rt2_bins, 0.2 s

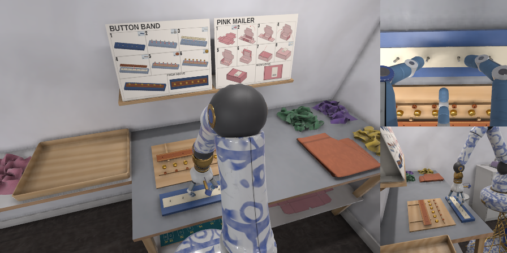R 410 -19 55, 2 -1 -100, 52 85 0, 69, tips 0 -43 147, 40 22 147, -35 20 147. Base. Head -15 41. Camera 21 130 769, 73 -19 -66, -26 -97 0

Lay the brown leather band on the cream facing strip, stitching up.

0 161 128 129 128 128 128 129 128 128 128 128 128 128 128 128 128 128 128 128 128 128
